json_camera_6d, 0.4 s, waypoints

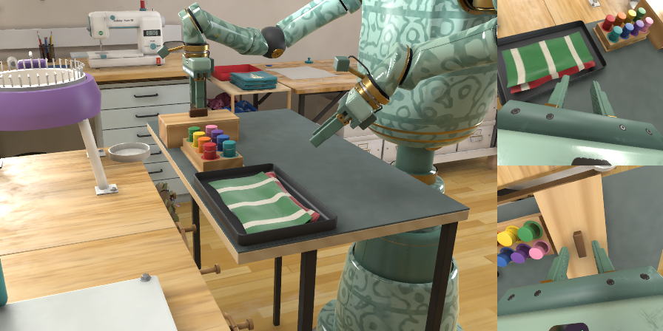R -138 -174 1358, -1 93 36, -36 -34 87, 41. L 141 -58 1015, -69 60 40, 24 -34 91, 39. Base. Camera 427, 1 -94 -35
{"right": {"position": [-0.138, -0.174, 1.358], "rotation": [-0.933, 0.120, -0.340, -0.360, -0.338, 0.870], "gripper": 0.041}, "left": {"position": [0.141, -0.058, 1.015], "rotation": [-0.682, -0.726, -0.089, 0.240, -0.336, 0.911], "gripper": 0.039}, "base": [0.000, 0.000, 0.000]}

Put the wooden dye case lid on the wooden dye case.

{"right": {"position": [-0.139, -0.157, 1.363], "rotation": [-0.933, 0.119, -0.340, -0.360, -0.338, 0.870], "gripper": 0.033}, "left": {"position": [0.141, -0.058, 1.015], "rotation": [-0.681, -0.726, -0.089, 0.240, -0.336, 0.911], "gripper": 0.039}, "base": [0.000, 0.000, 0.000]}
